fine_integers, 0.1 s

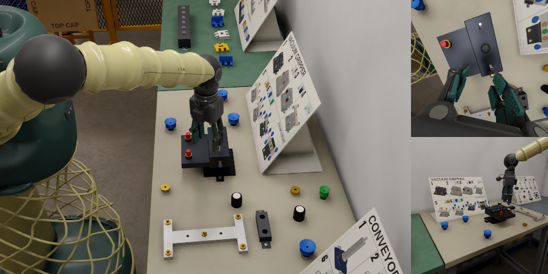R 636 -96 154, 0 1 -100, 89 -46 0, 52. Camera 727 -1095 1017, -7 76 -65, 100 7 -3
63622,-9572,15416,-26753,-16310,-118,5159

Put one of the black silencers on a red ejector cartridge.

66705,-13467,13891,-23010,-21360,-139,5162
